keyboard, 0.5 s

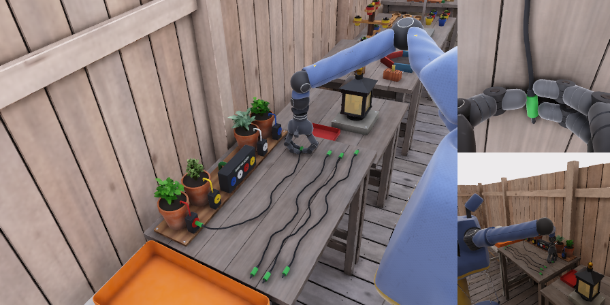R 207 1061 1434, 0 100 0, -91 0 42, 10, tips 0 -20 158, 15 8 160, -15 16 160. Base. Camera 1913, -7 58 81, 99 12 0

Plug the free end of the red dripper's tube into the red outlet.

> x10 thumb 0 28 -19 index 0 -19 -14 middle 0 -23 -13
